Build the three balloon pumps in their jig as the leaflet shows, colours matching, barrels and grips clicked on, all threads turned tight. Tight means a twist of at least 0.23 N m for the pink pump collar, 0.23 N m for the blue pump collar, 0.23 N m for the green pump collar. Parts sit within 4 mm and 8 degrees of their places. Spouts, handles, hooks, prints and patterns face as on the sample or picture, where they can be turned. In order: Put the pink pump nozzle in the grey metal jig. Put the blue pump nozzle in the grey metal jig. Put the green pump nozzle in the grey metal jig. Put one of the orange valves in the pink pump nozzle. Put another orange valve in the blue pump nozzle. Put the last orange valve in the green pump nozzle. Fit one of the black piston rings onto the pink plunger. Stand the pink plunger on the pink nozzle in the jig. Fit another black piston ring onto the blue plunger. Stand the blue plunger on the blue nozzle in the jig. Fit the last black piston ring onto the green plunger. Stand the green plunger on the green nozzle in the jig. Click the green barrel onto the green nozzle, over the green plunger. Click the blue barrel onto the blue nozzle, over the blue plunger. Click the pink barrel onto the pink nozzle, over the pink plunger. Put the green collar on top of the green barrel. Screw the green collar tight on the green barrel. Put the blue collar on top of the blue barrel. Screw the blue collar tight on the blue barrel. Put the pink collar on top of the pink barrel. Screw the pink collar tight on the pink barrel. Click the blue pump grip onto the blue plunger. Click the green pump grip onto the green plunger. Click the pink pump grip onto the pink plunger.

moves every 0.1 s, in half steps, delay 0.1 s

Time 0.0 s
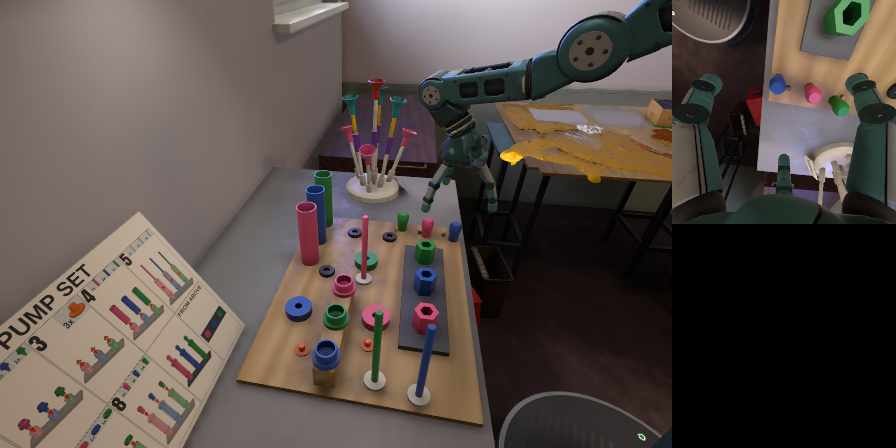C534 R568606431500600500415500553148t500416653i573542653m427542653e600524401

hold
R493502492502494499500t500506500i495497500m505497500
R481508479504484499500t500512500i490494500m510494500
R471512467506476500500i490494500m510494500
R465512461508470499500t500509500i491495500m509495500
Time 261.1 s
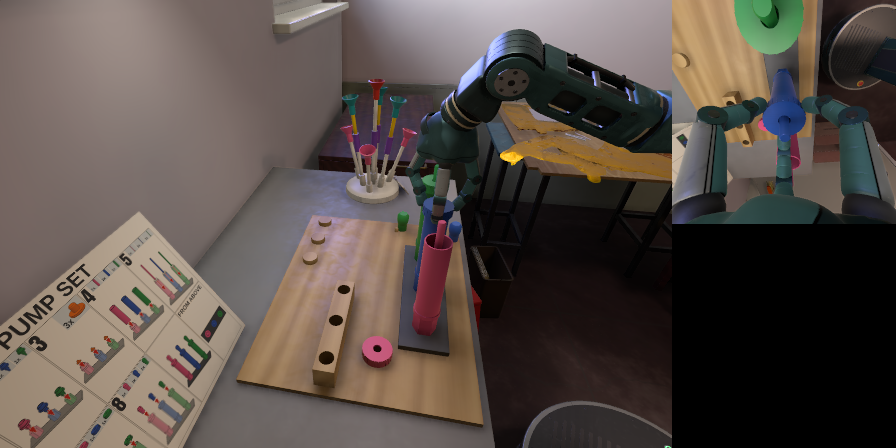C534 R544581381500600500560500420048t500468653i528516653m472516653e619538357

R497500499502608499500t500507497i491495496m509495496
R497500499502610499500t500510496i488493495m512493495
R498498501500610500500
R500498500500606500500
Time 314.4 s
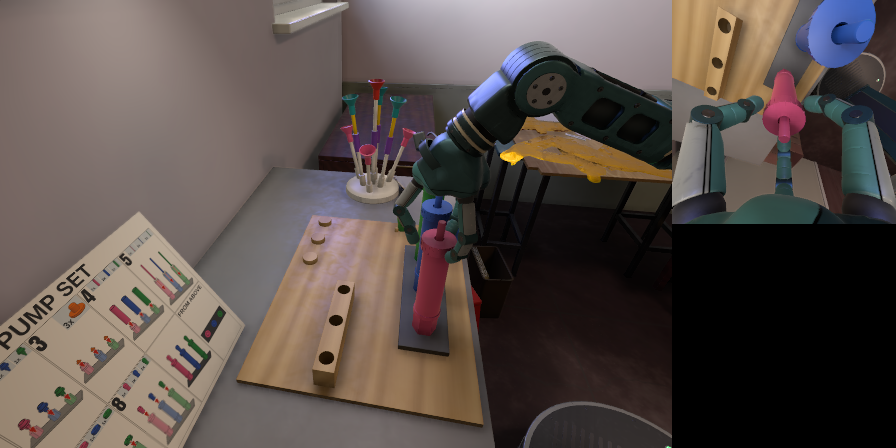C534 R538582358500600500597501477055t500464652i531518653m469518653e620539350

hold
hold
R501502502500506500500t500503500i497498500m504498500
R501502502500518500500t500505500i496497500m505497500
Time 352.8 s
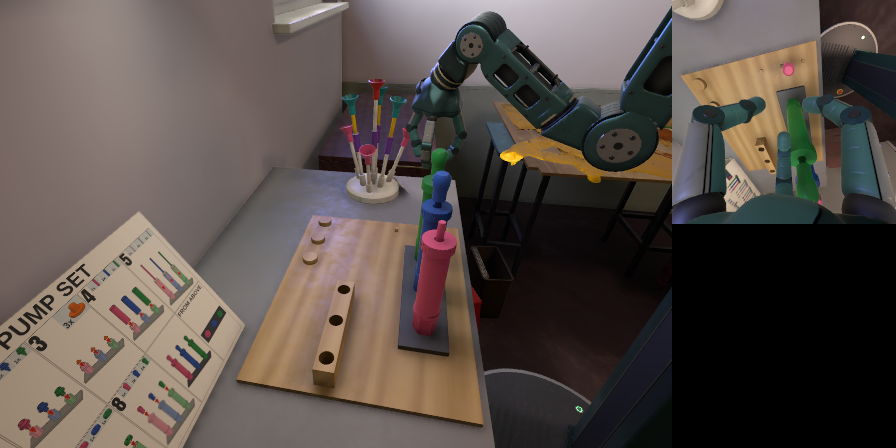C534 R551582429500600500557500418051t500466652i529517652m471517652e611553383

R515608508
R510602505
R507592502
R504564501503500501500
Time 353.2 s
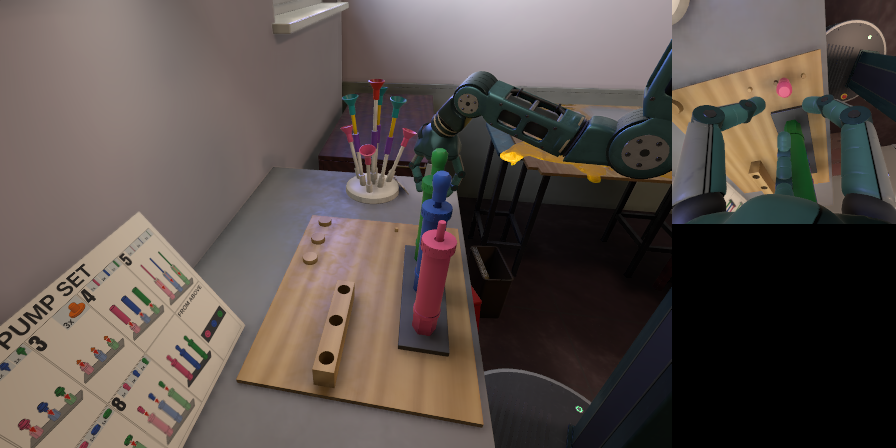C534 R555606431501600499556499417051t500466652i529517652m471517652e618554379

R502538499
R500518500
R500508500
hold
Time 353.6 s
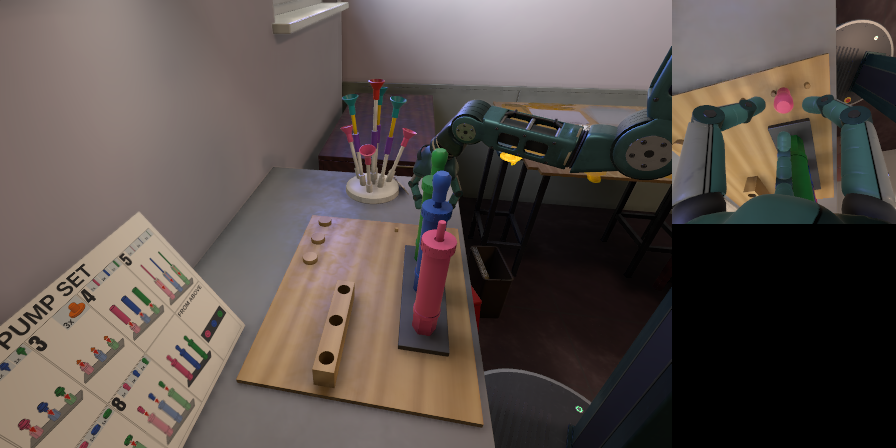C534 R555616431500600500556500417051t500466652i529517652m471517652e618554378

hold
hold
R500514500t500504500i496498500m504498500
R501528502
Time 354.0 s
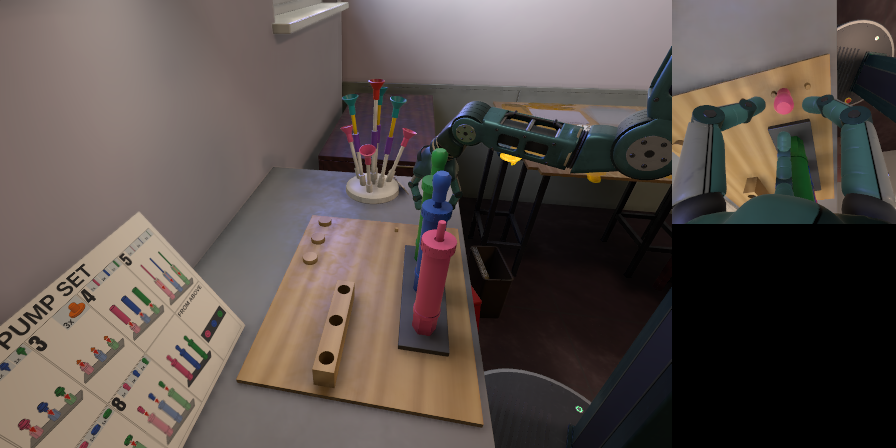C534 R555616431500600500556500417051t500466652i529517652m471517652e619554378

R499532503t500504500i496498500
R499530503t500504500i496498500m504498500
R500524500t500504500i496498500
R500514500t500504500i496498500m503498500
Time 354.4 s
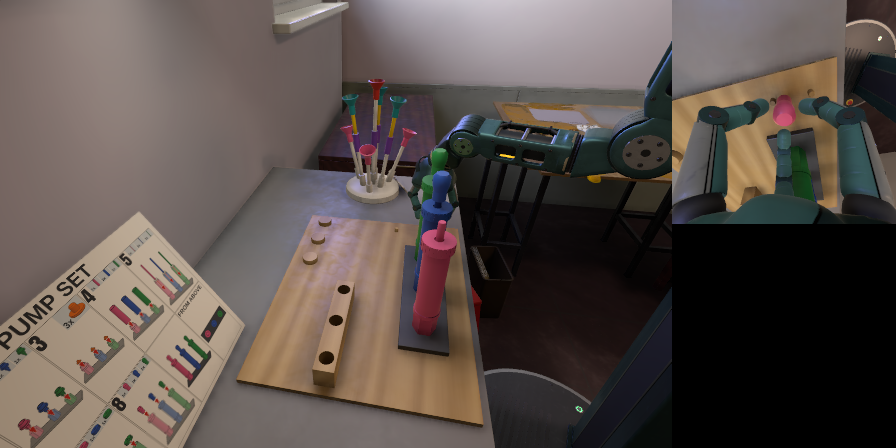C534 R555623432500600500556500417040t500472652i524514652m475514652e618554379

Rt500504500i496498500m503498500
R500502500t500504500i496498500m503498500
Rt500504500i496498500m503498500
Rt500504500i496498500m503498500
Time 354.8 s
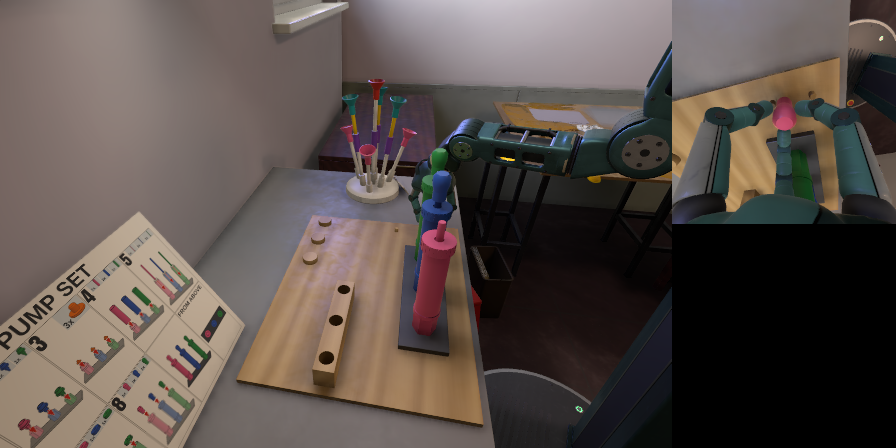C534 R555624432500600500556500417031t500477652i520512652m479512652e617554379

Rt500504500i496498500m503498500
Rt500504500i496498500m504498500
Rt500505498i492496496m507496497
Rt500518491i477487486m523487487
R500498500t500529482i465480471m535480473
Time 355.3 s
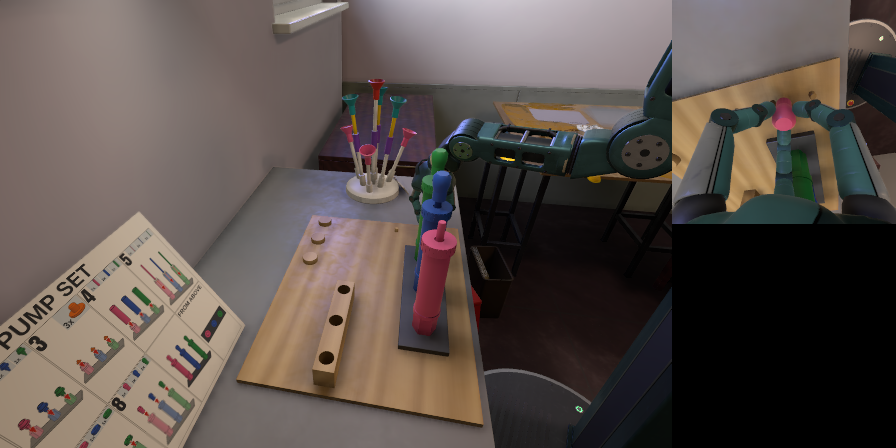C534 R555624432500600500556500417025t500480653i518510653m481511653e617554379

R500482500t500532479i462478467m538478468
R500462500t500531480
R500434500i463479469
R497412499t500530481
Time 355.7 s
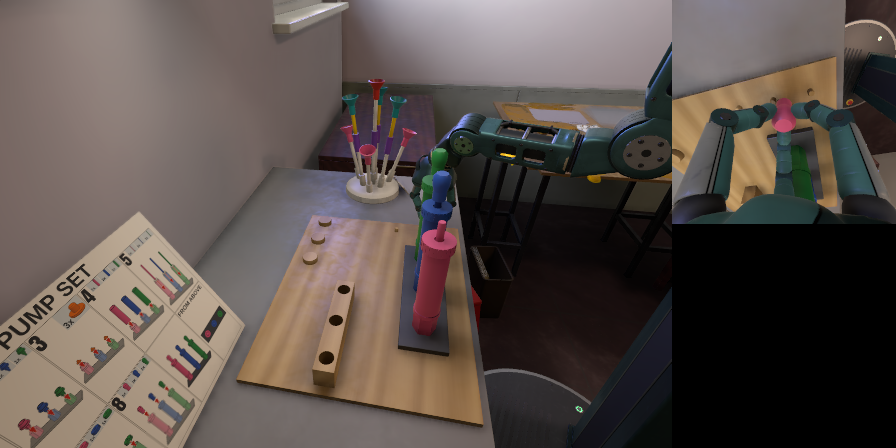C534 R555620432500600500556500417022t500482651i516509651m482510651e618554378

R497400497t500527483i466481473m534480473
R495394497t500530481i463479469m537478469
R492390496
R489392493500500500500
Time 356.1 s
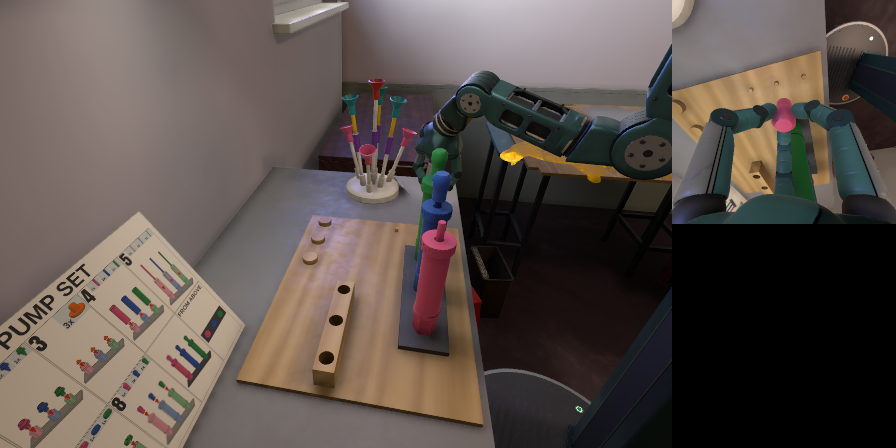C534 R554596431500600500556501417022t500482651i516509651m482510651e616554380

R489400491506494506500
R488412489513486515500
R489422487517482520500
R486426483517480522500
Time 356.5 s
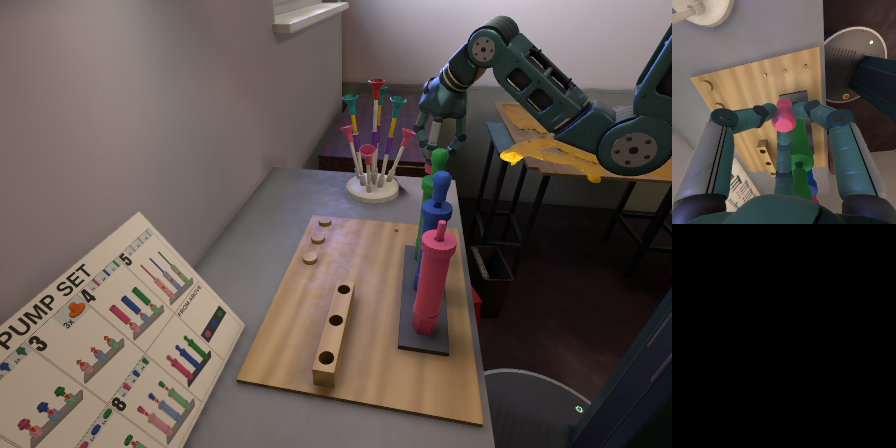C534 R552575429492599507561511421022t500482651i516509651m482510651e616554380

R474428477514478519500
R463434468510478512500
R449454451504476505500t500528483i465480472m535480472
R438478436501474502500t500522487i471484479m530483479
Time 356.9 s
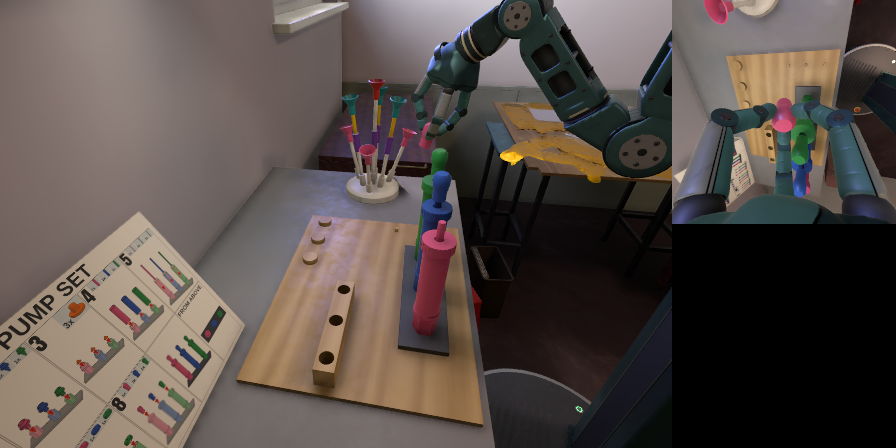C534 R545560423478597514571526434022t500482651i516509651m482510651e612553381

R437494421497472497500t500521489i473485482m528484481
R446498414496472493500
R457498417491476484500t500523487i471484479m530483479
R468500426490478474500t500526484i467482475m533481474
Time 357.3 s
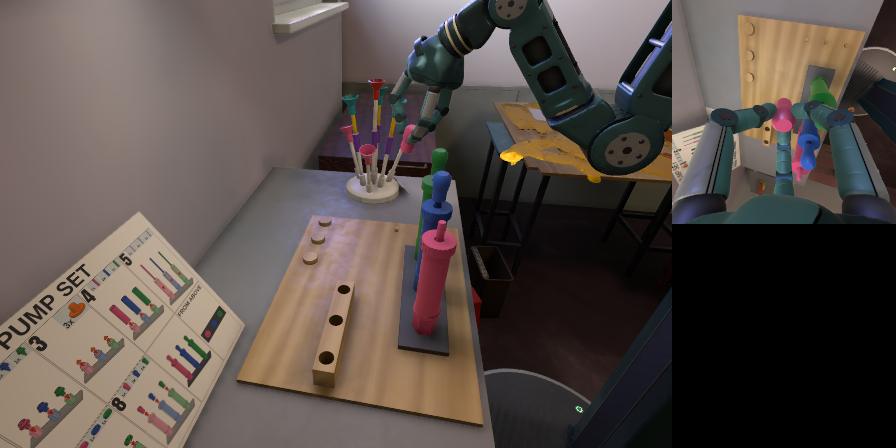C534 R534559408479597509582523448022t500481651i516509651m482510652e607553380

R477500434492480473500t500529482i464480471m536479470
R486500435492484475500t500530480i463479469m538478468
R495500424495490483500t500525485i468482476m533481475
R503500409t500521489i473485482m528484481
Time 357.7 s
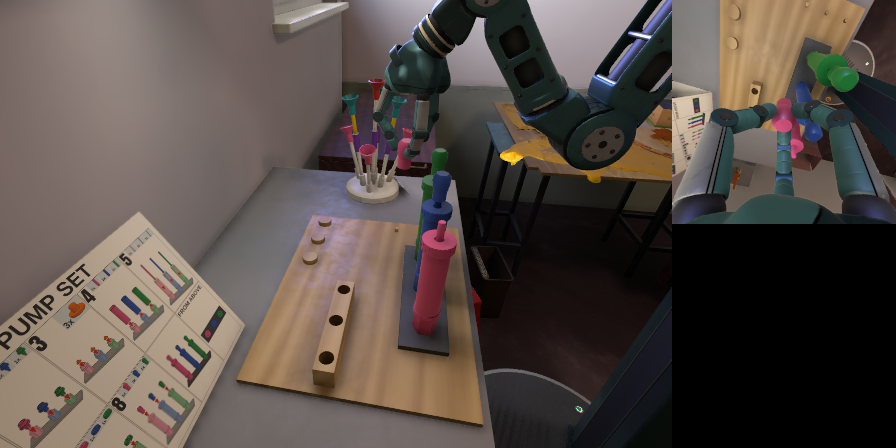C534 R530559392497600501591503460022t500482651i516509651m482510651e594549379

R514498397
R523498394
R529500405
R529502419
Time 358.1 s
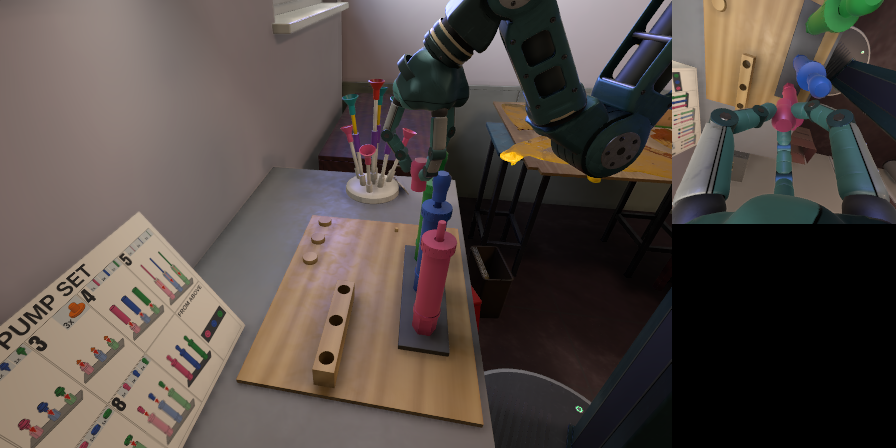C534 R534559368500600501592501461022t500481651i516509651m482510651e595550369

R521508447t500521488i472485481
R512512473i472485481
R505510490i472485481
Ri473485481
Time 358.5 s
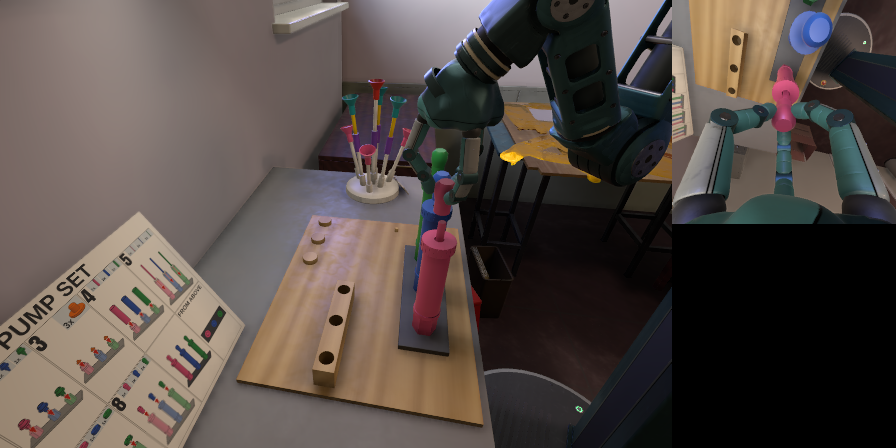C534 R538561358500600501592501461022t500481651i516509651m482510651e598550367

hold
hold
hold
R503506501498500501500
R503514503496500501500
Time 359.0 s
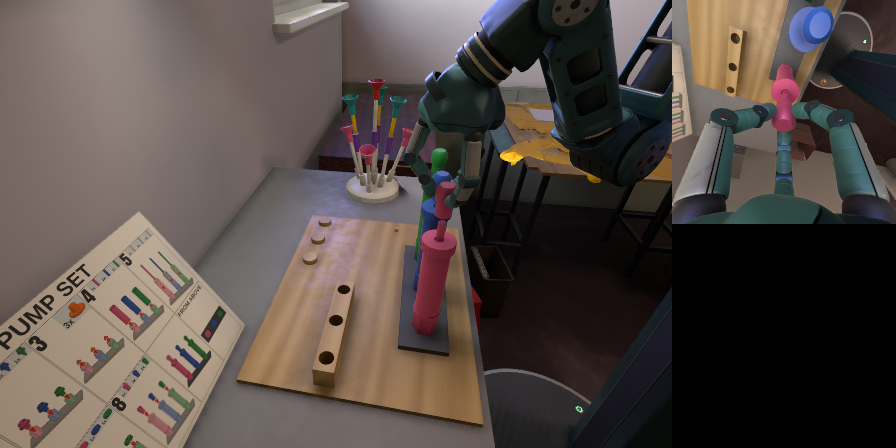C534 R538561358500600500592500461022t500481651i516509651m482510651e598550367

R503516503
R503514501
R500514500
R500514500
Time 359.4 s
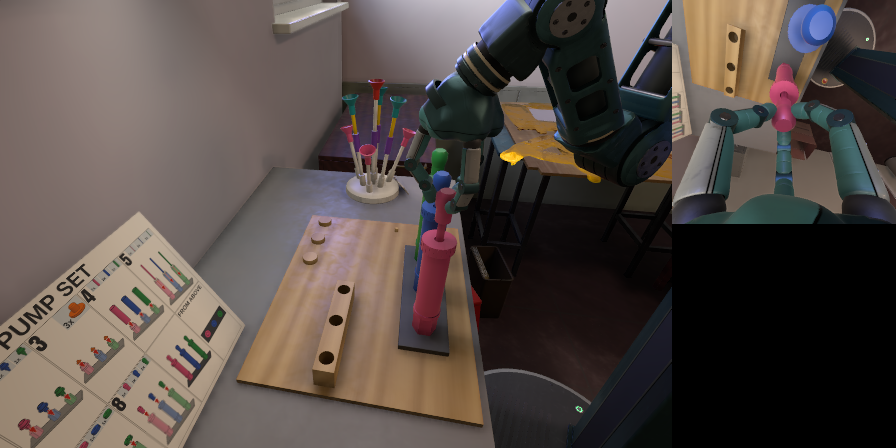C534 R539564358499600499592500461022t500481651i516509651m482510651e601551369

R500510500
R500506500i473485482
hold
hold
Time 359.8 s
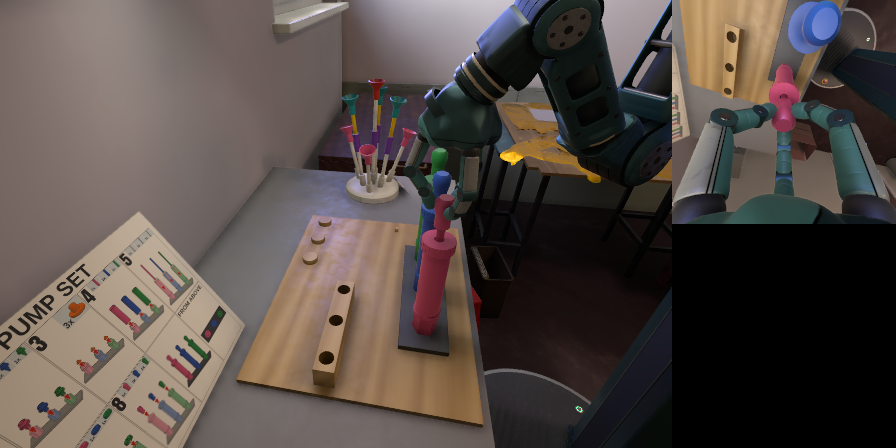C534 R539566358499600499592500461022t500481651i516509651m482510651e602552369

hold
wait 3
R498498501
hold
R500500500
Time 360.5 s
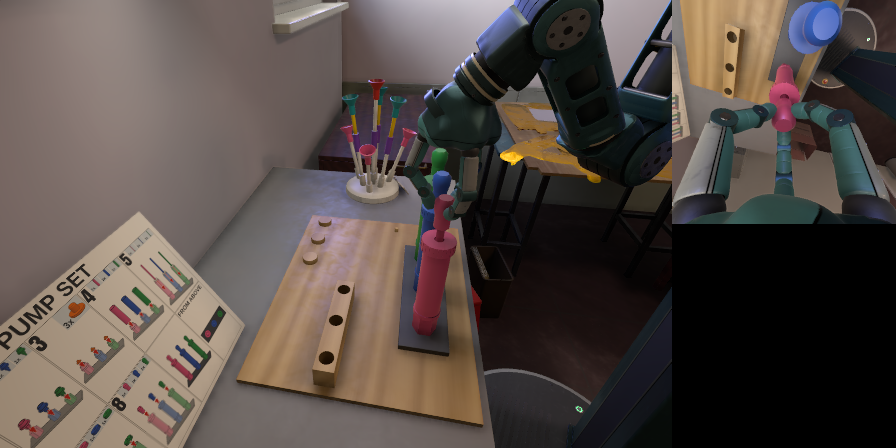C534 R538566358499600499592500461022t500481651i516509651m482510651e602552369

hold
R500502500
R500516500
R502528499
R503528501
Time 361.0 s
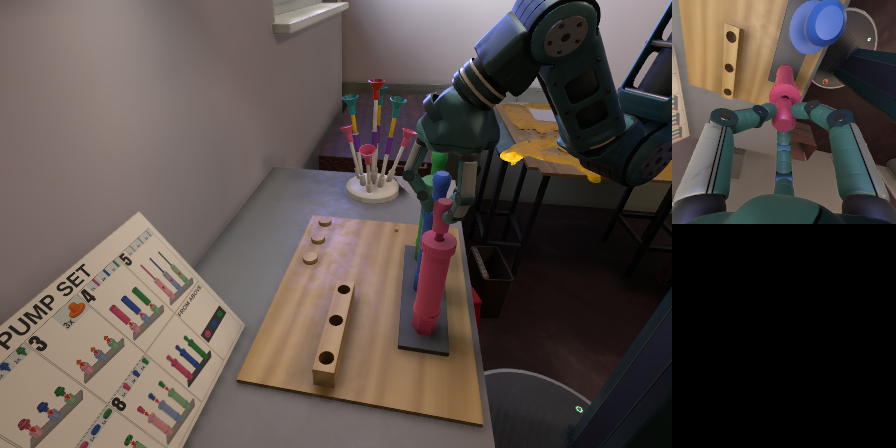C534 R538568358499600499592500461022t500481651i516509651m482510651e603552369

R504528501t500523487i471485480m530482478
R503530501t500526485i467481475m533481476
R500532500t500529482i465480471m536480472
R500532500t500530481i463479469m537479470
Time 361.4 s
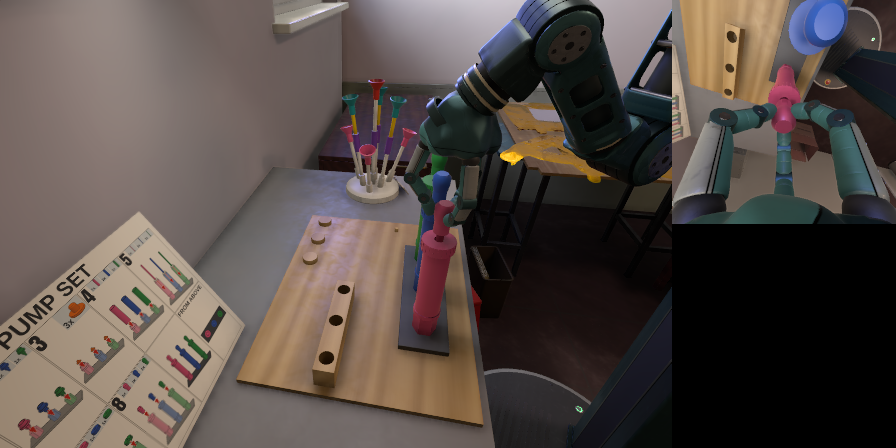C534 R539569358497600498592502461021t500482651i516509651m482510651e605552370

Rm537479471
R502516499
R500502500
R496502501
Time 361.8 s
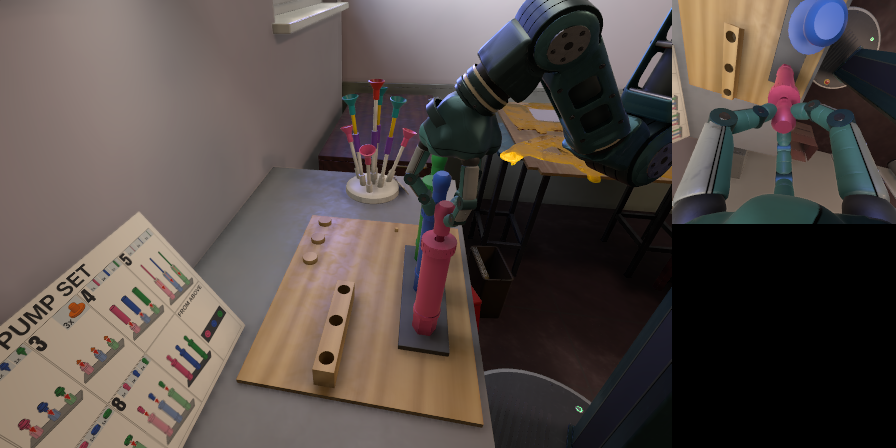C534 R539569358498600498592501461021t500482650i515509650m482510651e605552370

R498502501
hold
hold
Rt500523487i471483479m530483480
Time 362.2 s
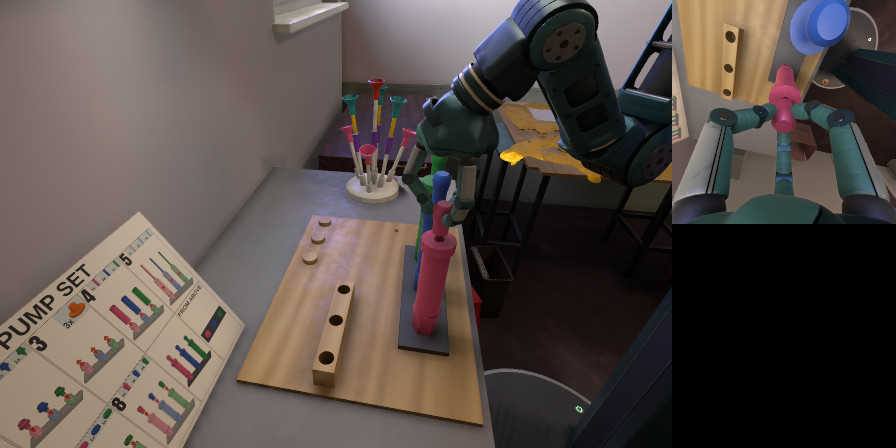C534 R538569358499600499592500461021t500482650i516509651m482510651e604552370

R500500500t500508497i489494495m511494495
Rt500499500i500500501m500500501
R498498501t500499500i501500500m499500500
R500488500t500499499i501501499m499501499
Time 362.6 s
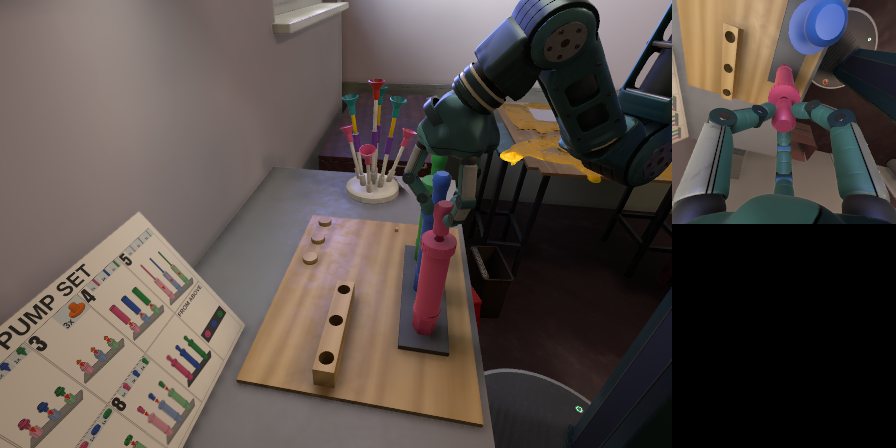C534 R538569358499600499592500461026t500479651i517510652m480511652e604552370

R500472500t500499499i501501499m499501499
R498448501500500506500t500494500i506503500m496502500
R493434504498500513500t500486501i513507501m489506501
R483440514498500515500t500485502i514508501m488507501
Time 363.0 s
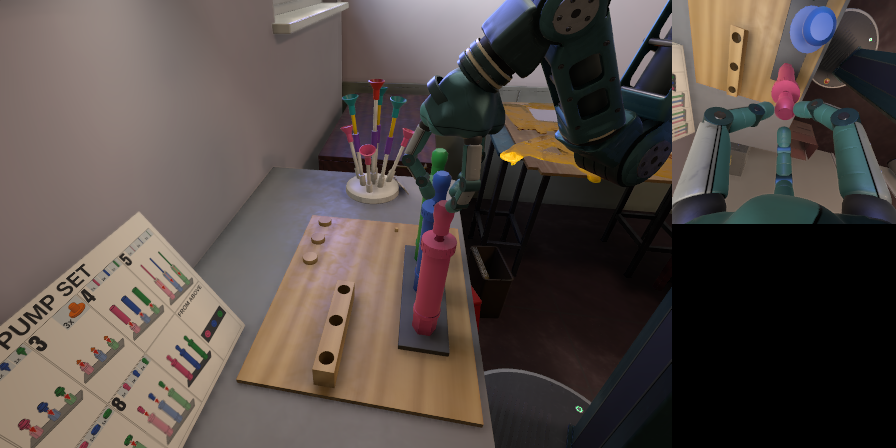C534 R538561358496600498592503461032t500476651i520512651m478513651e600551368

R469452522500500513500t500489501
R452466534
R437478541503500495500
R441490538504500486500t500499500
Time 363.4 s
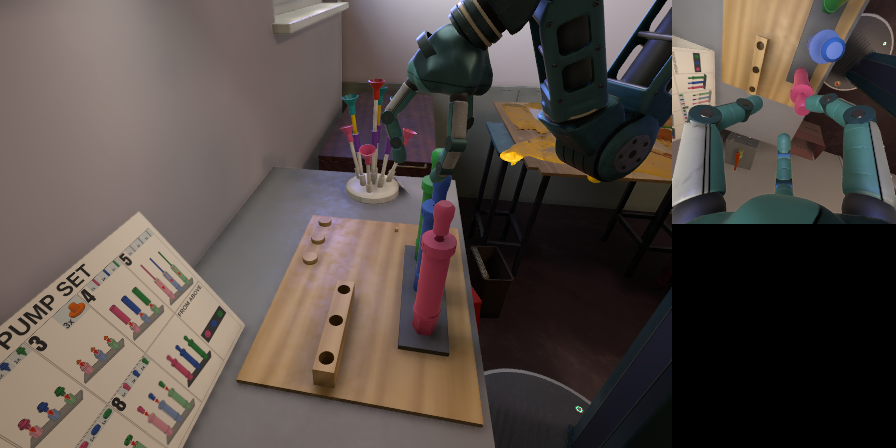C534 R530551364489599498592509461059t500463652i532519652m467519652e592549368

R455498529503500482500
R476506516502500487500
R492512507
R501508502500500500500
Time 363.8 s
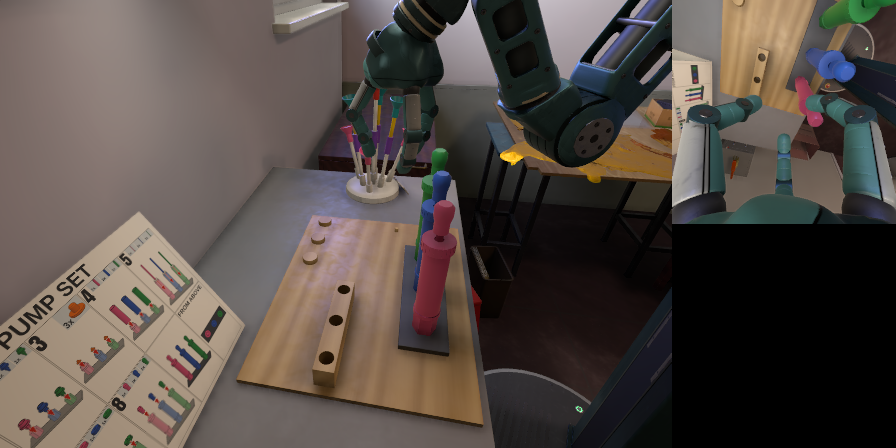C534 R521551369500600500592500461059t500462652i533519652m467519652e581543369

R502504499
hold
hold
hold
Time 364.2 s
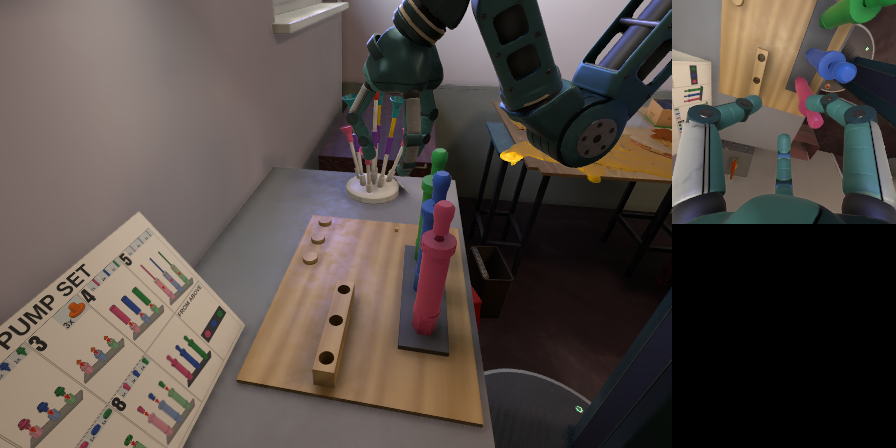C534 R522552369500600500592500461060t500462652i533519652m467519652e581544369

hold
hold
hold
hold
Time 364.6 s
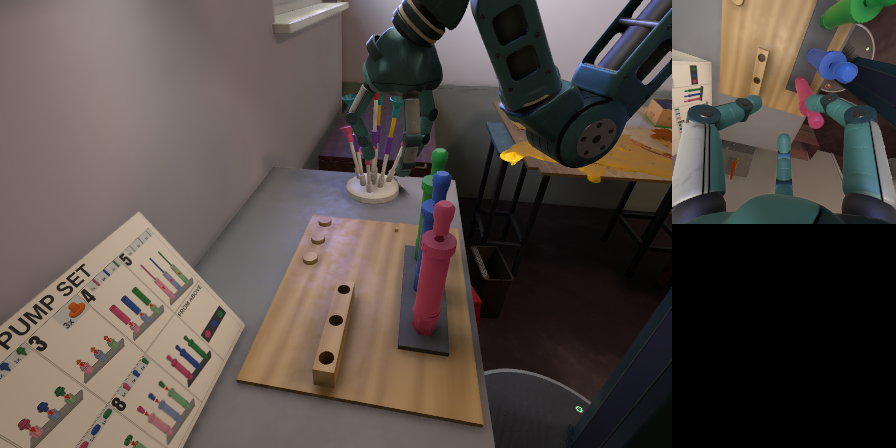C534 R522552369500600500592500461060t500462652i533519652m467519652e581544369

hold
hold
hold
hold
hold
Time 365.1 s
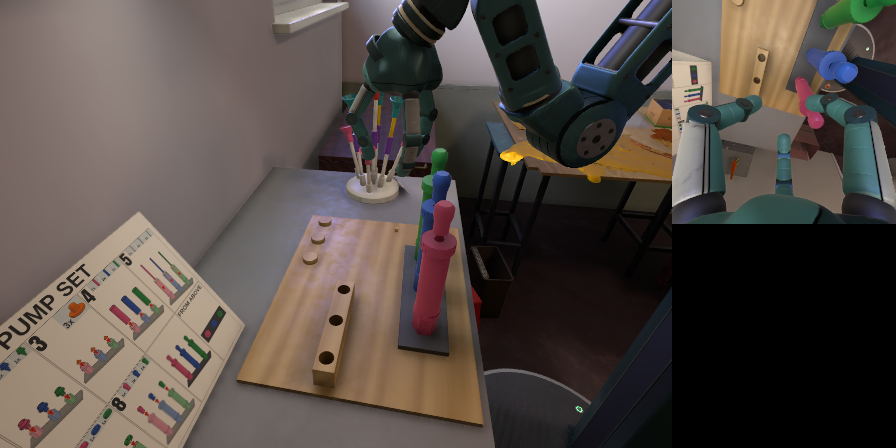C534 R521552369500600500592500461060t500462652i533519652m467519652e581544369

hold
hold
hold
hold
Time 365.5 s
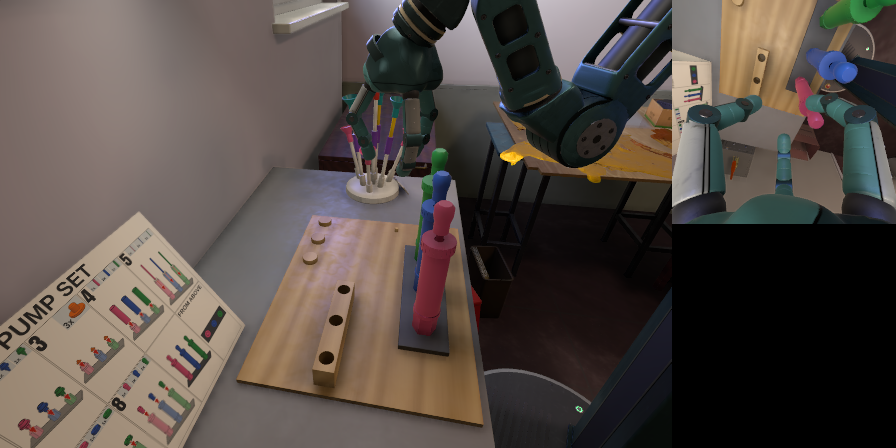C534 R522552369500600500592500461060t500462652i533519652m467519652e581544369

hold
hold
hold
hold
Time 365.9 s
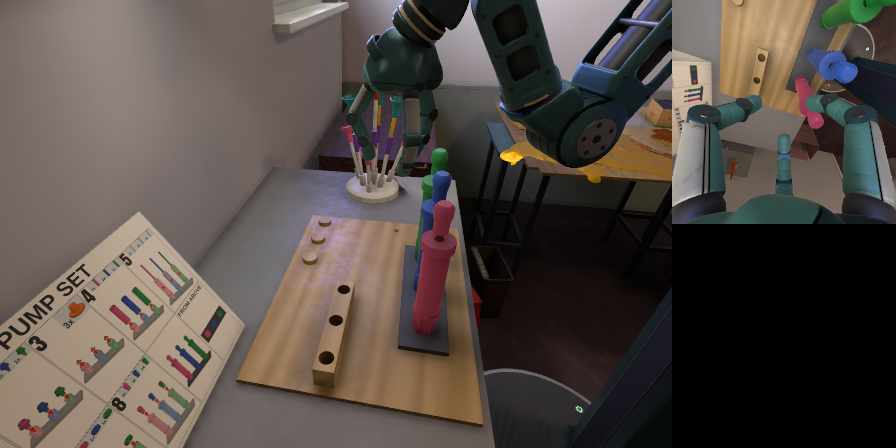C534 R522552369500600500592500461060t500462652i533519652m467519652e581544369

done
